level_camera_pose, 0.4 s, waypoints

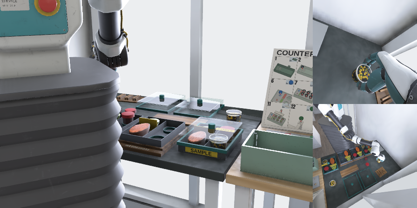R -239 380 1465, 0 100 0, -59 0 81, 48, tips 15 15 124, 24 77 125, 7 77 125, -10 40 60, -21 40 54. Base. Camera 439, -1 28 96, 100 2 0
R440595616500600500441500581048t500500500i500500500m500500500r500500500l500500500 B500500500

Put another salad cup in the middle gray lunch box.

R443581607500600500425500566033t500514498i499492499m500493498r500501497l500501498
